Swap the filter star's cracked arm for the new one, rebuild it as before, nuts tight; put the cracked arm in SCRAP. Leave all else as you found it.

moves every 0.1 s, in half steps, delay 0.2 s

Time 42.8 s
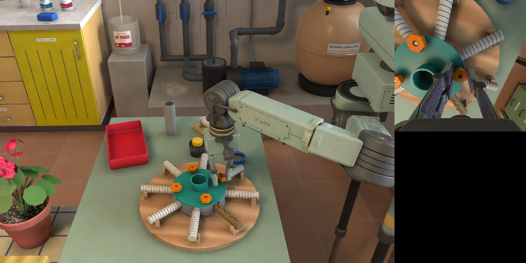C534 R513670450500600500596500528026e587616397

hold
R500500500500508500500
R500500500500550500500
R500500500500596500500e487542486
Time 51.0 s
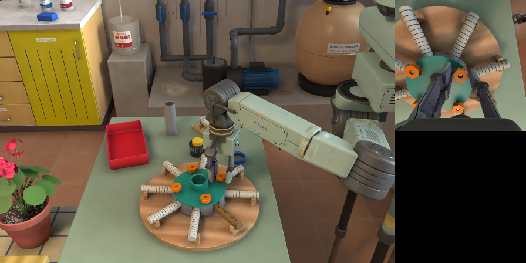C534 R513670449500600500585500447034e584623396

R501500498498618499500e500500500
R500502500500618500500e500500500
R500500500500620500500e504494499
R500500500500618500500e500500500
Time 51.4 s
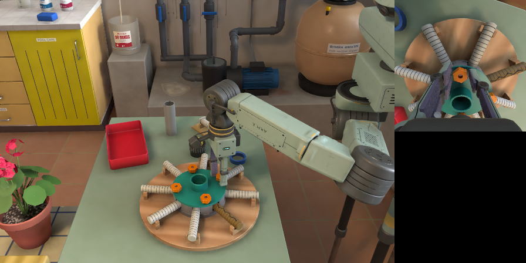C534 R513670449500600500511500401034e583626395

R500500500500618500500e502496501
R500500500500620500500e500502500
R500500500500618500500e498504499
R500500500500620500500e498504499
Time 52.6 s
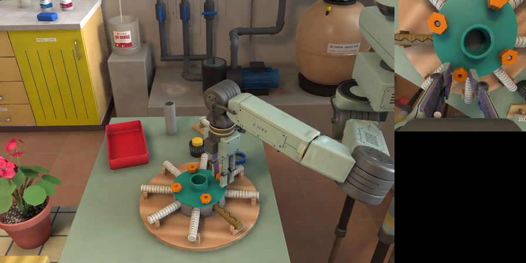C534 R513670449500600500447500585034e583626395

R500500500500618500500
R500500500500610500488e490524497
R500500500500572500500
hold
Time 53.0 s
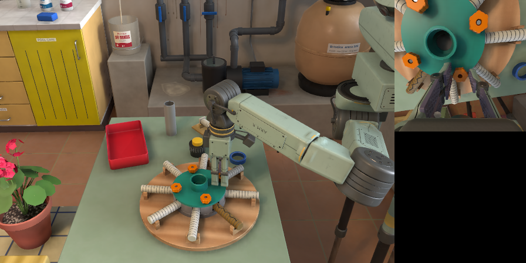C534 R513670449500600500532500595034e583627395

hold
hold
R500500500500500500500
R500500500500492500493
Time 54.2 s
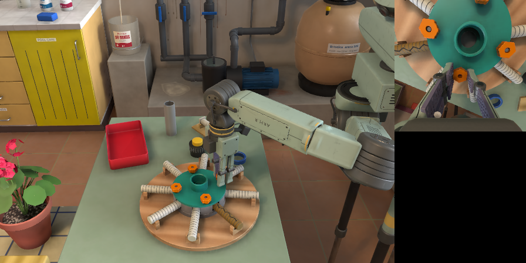C534 R513670449500600500442500582026e586618397

R500496500500380500500e501492502
R500496500500390500500e497510497
R500496500500430500500
R502496501500476500500e499508498
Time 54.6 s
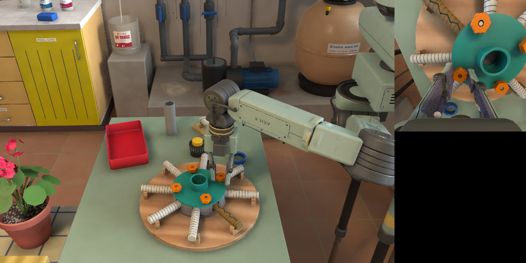C534 R513670449500600500400500506026e586616397

hold
hold
R500496500500452500500
R500496500500402500500e503486505
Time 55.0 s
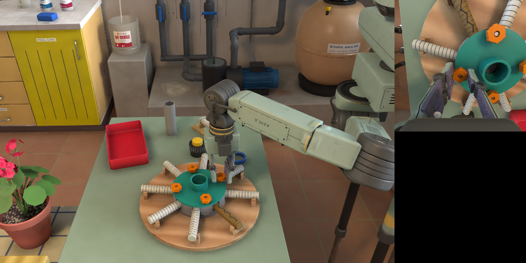C534 R513670449500600500401500485026e586618397

R500496500500382500500e503490503
R500496500500382500500e500500500
R502496501500382500500e499506498
R500496500500382500500e500500500
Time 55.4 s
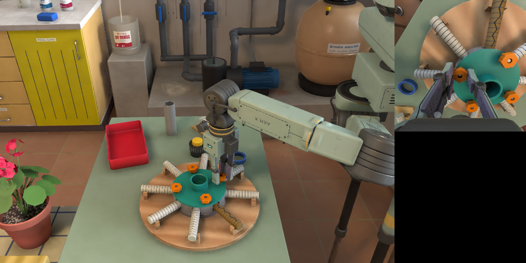C534 R513670449500600500434500425026e586616397

R499496502500382500500e499494502
R499496502500390500500e500498500
R500496500500430500500
R500496500500474500500
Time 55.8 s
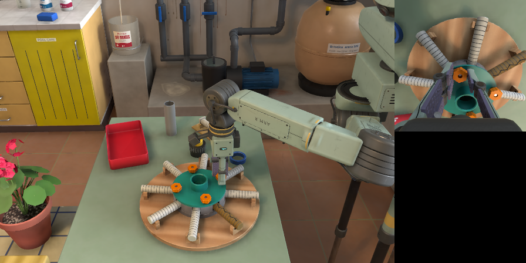C534 R513670449500600500516500401026e586616397

hold
hold
R500496500500452500500e499506498
R500496500499402502500e500500500
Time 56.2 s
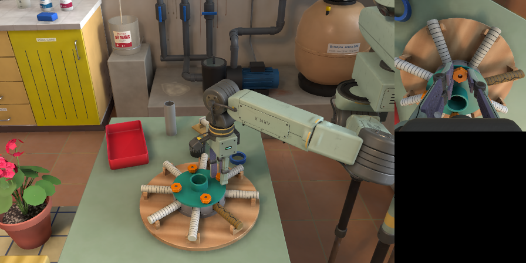C534 R513670449500600500536500407026e586616397

R500496500499384502500e498504499
R500496500500382500500e501492502
R500500500500380500500e500500500
R500500500500382500500
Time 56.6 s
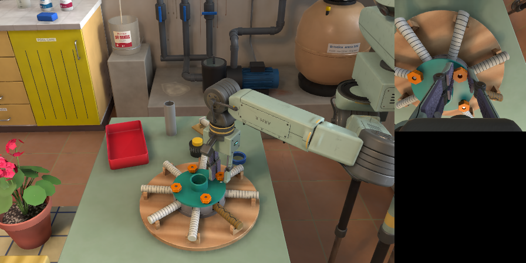C534 R513669449499600500588500452026e586616397

R500500500500380500500e501494502
R500498500500388500500e502496501
R500500500502432501500
R500500500500476500500
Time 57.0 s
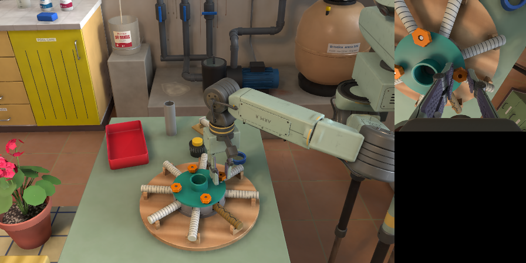C534 R513669449500600500592500539026e587614398

hold
R500500500
R500498500
R500484500
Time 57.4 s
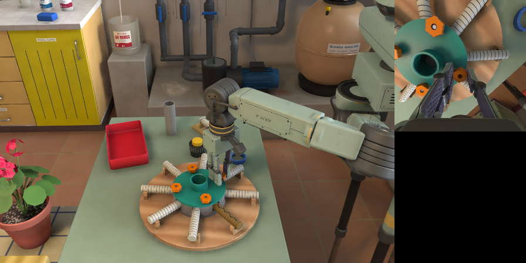C534 R513669450500600500583500556026e587613398

R502468501500502500500
R506464502500512500500
R510470503500526500500
R512480503500560500500
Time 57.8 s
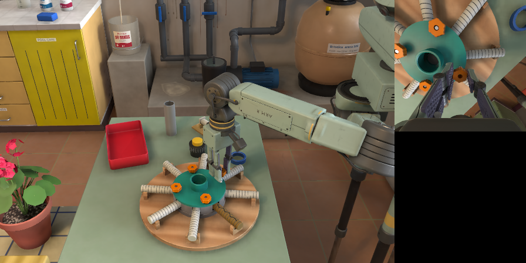C534 R513665450500600500584500555026e587612399

R515492504501590498500e492540485
R519500505501606498500e488552482
R519504505500608500500e494542486
R519504505500608500500e504516493
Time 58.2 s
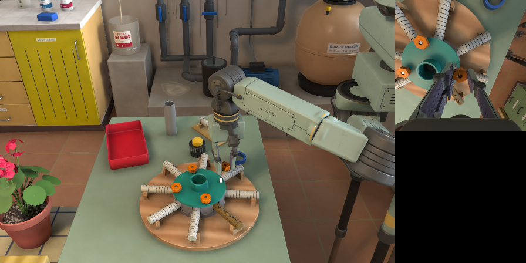C534 R516661450500600500600500506026e587615397

R519506505498612499500e505512495
R519506505500610500500e509506496
R519506505500612500500e513500497
R517504505500610500500e509504496
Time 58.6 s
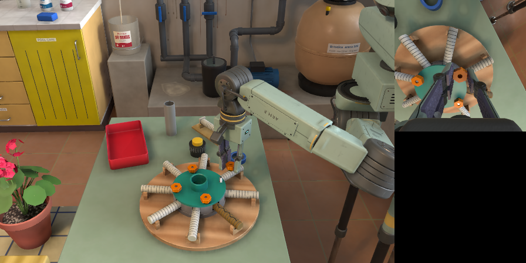C534 R520662452500600500572500430026e587621395

R519506505500612500500e511502497
R517508505501612498500e511500497
R517508505501610498500e511500497
R517508505500610500500e514502495
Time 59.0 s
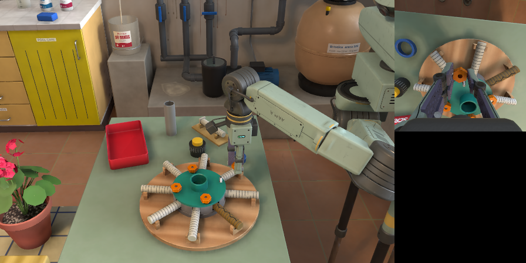C534 R525664453500600500496500400026e590622394

R517508505500612500500e510508494
R515510504500608500500e511502497
R513516504500598500500e505514495
R512534503500568500500e500532492
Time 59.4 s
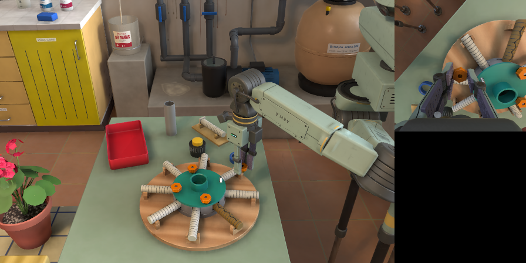C534 R528665454500600500423500436026e592623393

R505554504500530500500e498536491
R503564503
R502560501500502500500
R500546500
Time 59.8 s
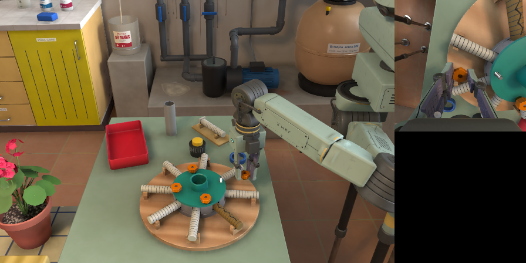C534 R530674454500600500404500473026e593628392

R500528500
R500512500
hold
hold
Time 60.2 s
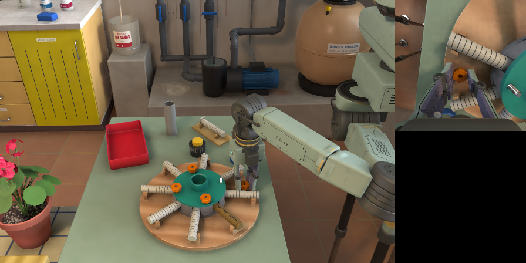C534 R530683454500600500404500473026e593633391

R500500500
R500500500500500500512
hold
hold
hold
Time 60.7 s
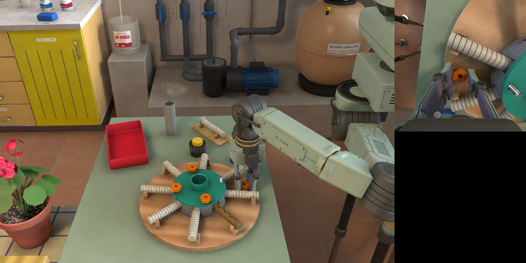C534 R530683454500600500404500473030e593633391

R500498500
R500482500
R500462500
R500446500
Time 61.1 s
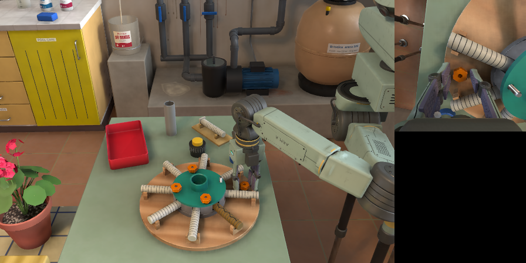C534 R530683454500600500404500473038e593633391

R498442499500504500500
R489440501500526500500e496452513
R476446504501554498500e481458516
R459462507500580500500e462474517
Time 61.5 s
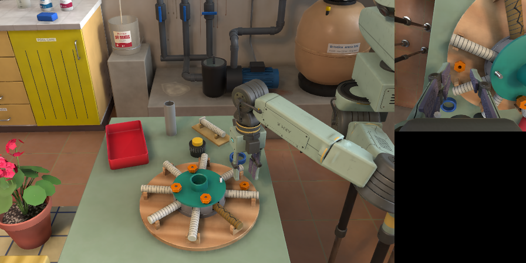C534 R530671454499600500403499476038e593628392

R446480508500596500500e450492515
R439490510500606500500e447492519
R439494510500608500500e447498519
R439494510499608502500e445506520
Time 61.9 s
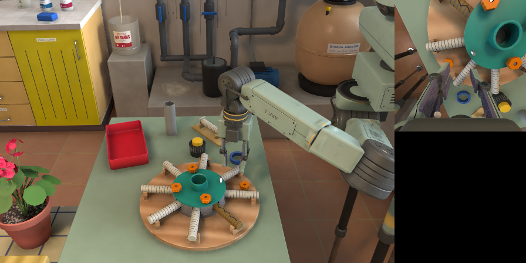C534 R520664456500600500407500538038e586622395

R442498509499606502500e453498520
R442500509499604502500e452502522
R441500511499606502500e456494525
R443502509500600500500e458498524
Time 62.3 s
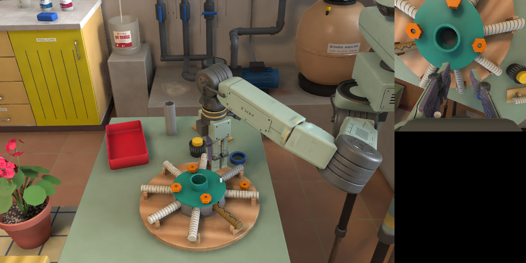C534 R507663458500600500464500593038e575622399

R450500509499592502500
R462500508499568502500
R474500505499546502500
R487500501500524500500
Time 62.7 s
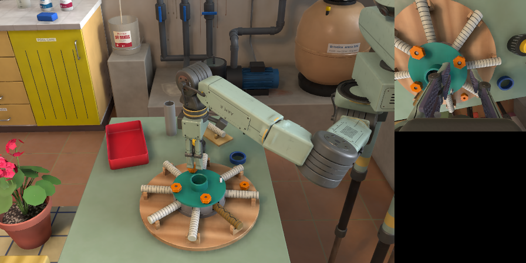C534 R495663460500600500534500594038e565623405

hold
R500500500
hold
hold
R500506500499504502500
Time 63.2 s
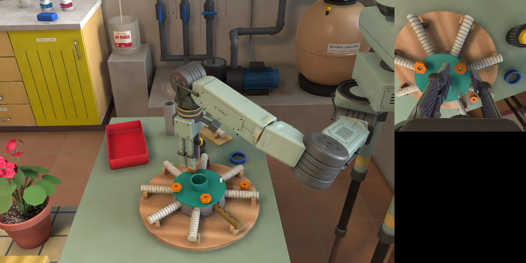C534 R493663461500600500548500588038e561625406

R500514500500508500500
R502524501500510500500
R500530500500510500500
R500530500
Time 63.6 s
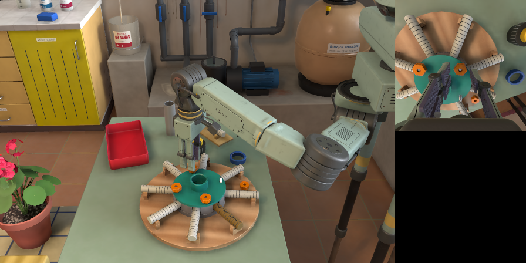C534 R493665461500600500551500586038e561625406

R500524500
R500514500
hold
hold
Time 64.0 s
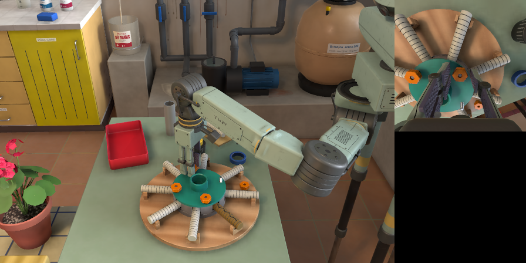C534 R493671461500600500554500584038e561629405

R500500500500500500482
hold
hold
hold
hold
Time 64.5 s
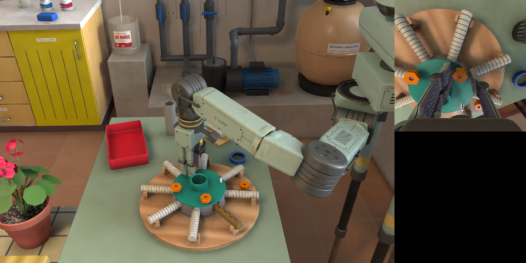C534 R493671461500600500554500584030e561629405

hold
R500500500500500500492
hold
hold
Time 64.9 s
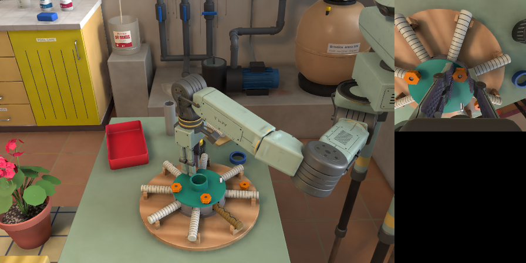C534 R493671461500600500554500584026e561629405

R501500498500496500500
R501500498500492500504
hold
R500500500500496500500
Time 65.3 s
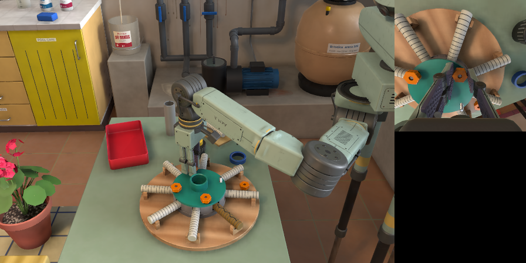C534 R493671461500600500553500585026e561629405

hold
hold
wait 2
R501500498500450500500
R501500498500400500500
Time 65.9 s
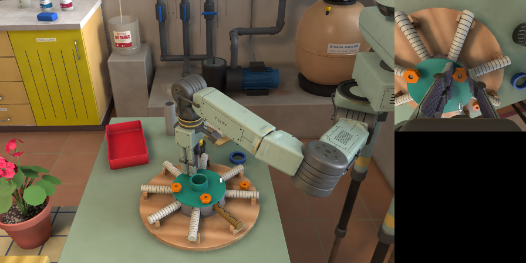C534 R493671461500600500551500586026e561629405

R501500498500380500500
R500500500500380500500
R500500500500382500500e513462506
R500500500500382500500
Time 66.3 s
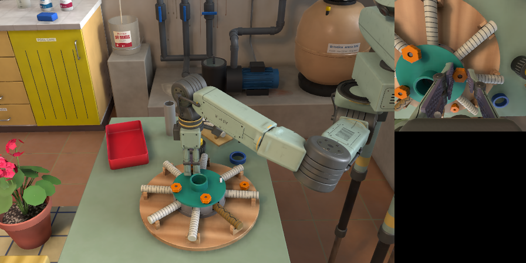C534 R493671461500600500494500600026e563625405

R501500498500380500500
R501500498500382500500e505482504
R500500500500380500500e502494501
R502500501500380500500e498504499
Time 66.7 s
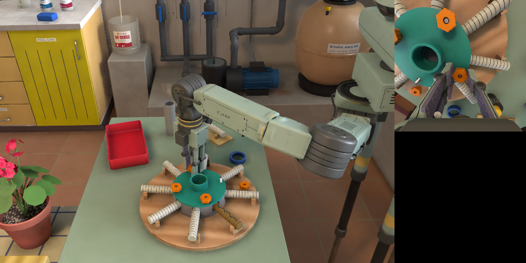C534 R493671461500600500419500558026e565617407

R502500501500382500500e501504498
R500500500500382500500e502496501
R500500500500382500500e500500500
R500500500500380500500
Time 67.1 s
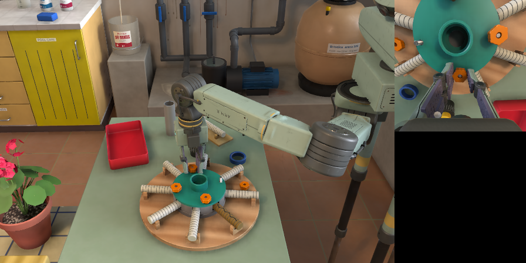C534 R493671461500600500404500471026e565617406

R500500500500382500500e498504499
R500500500500380500500
R500500500500382500500e500502500
R500500500500380500500e500502500
